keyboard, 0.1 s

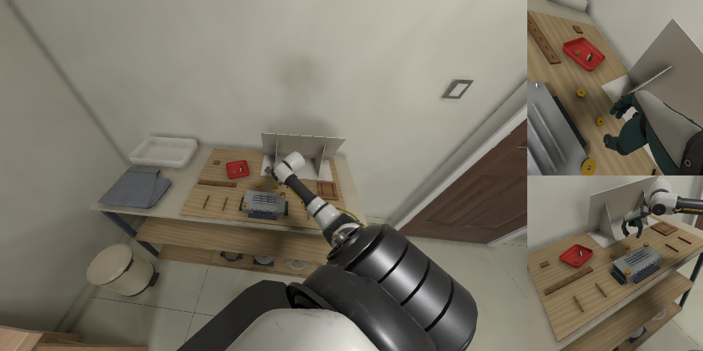R 74 654 614, 1 100 0, -30 1 95, 38, tips 15 20 124, 24 73 125, 7 73 125, -10 40 66, -21 39 59. Base. Head -39 45. Camera 760, 0 71 70, 100 0 0

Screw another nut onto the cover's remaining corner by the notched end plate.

> a2 f1 w5 q7
